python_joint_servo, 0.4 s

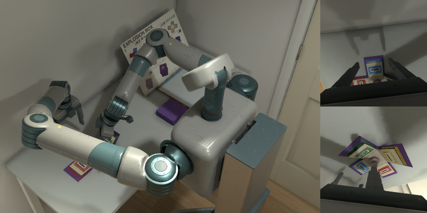R joints 92 8 -110 112 -123 59 -109, 542 131 72, 32 33 -89, -71 70 1, 0. L joints 97 23 -115 81 -78 69 56, 682 140 71, -2 -1 -100, 3 -100 1, 110. Torso joints 696. Base. Camera -356 746 1431, 44 -52 -73, -77 -64 0
right.servo_j([1.605, 0.146, -1.914, 1.952, -2.151, 1.031, -1.908])
right.gripper.move(0.000)
left.servo_j([1.697, 0.408, -2.015, 1.422, -1.362, 1.204, 0.975])
left.gripper.move(0.110)
torso.move(0.696)
base.move(0.000, 0.000, 0.000)

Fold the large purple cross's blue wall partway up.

right.servo_j([1.571, 0.134, -1.929, 1.919, -2.187, 1.019, -1.907])
left.servo_j([1.659, 0.390, -2.033, 1.403, -1.410, 1.167, 0.968])
